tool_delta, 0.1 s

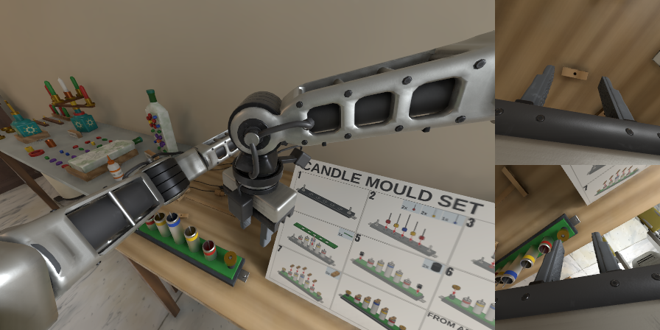R 14 286 194, 0 100 0, 70 0 -71, 40. L 78 409 483, 29 96 -1, -4 0 -100, 63. Base. Camera 1244, 0 58 82, 100 0 0

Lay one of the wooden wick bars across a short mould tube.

R500500500 L499500507 B500500500
